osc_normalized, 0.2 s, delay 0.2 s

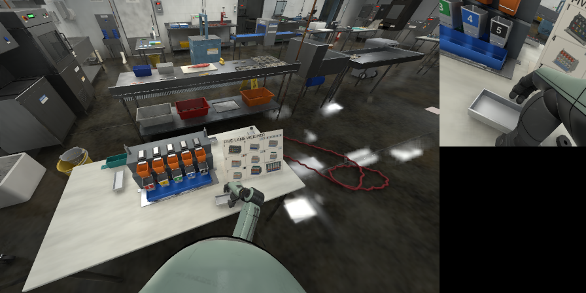R 525 -30 37, -7 25 -97, 97 24 -1, 78, tips 19 8 149, 31 104 150, 8 104 150, -13 48 79. Base. Head 3 45. Camera 111 4 881, 71 3 -71, 5 -100 0

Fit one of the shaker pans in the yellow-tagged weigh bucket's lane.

[0.000, 0.003, -0.002, 0.000, 0.000, 0.000, -0.22, 0.005, 0.039, 0.000, 0.000, -0.026, 0.000, 0.000, -0.033, 0.000, 0.000, 0.000, 0.000, 0.000, 0.000, 0.000, 0.000, 0.000]
